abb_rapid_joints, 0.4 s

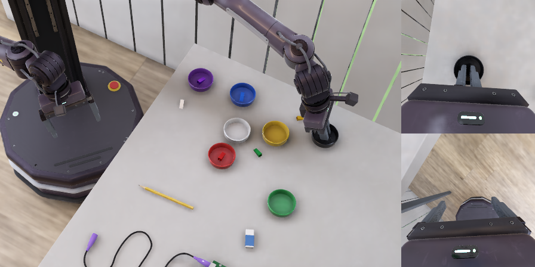R joints -6 7 -38 113 1 -90 37, 380 -1 790, 22 13 -97, 1 -99 -13, 110. L joints 54 34 -3 25 -29 -61 -126, 641 597 820, 22 26 -94, 76 -65 0, 9. Torso joints 720. Camera 1306 -24 2219, -47 19 -86, 35 94 2
T_ROB_R: MoveAbsJ [-5.8,6.8,-37.7,113.3,1.3,-89.9,37.1], vmax, fine, tool0;
T_ROB_R: g_MoveTo 110.0;
T_ROB_L: MoveAbsJ [53.6,34.4,-3.1,25.0,-29.1,-61.1,-126.0], vmax, fine, tool0;
T_ROB_L: g_MoveTo 8.7;
Set_torso [719.5];

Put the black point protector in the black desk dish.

T_ROB_R: MoveAbsJ [-5.8,6.8,-37.7,113.3,1.3,-89.8,37.1], vmax, fine, tool0;
T_ROB_L: MoveAbsJ [53.5,34.3,-3.2,25.0,-29.0,-61.0,-126.0], vmax, fine, tool0;
T_ROB_L: g_MoveTo 25.7;
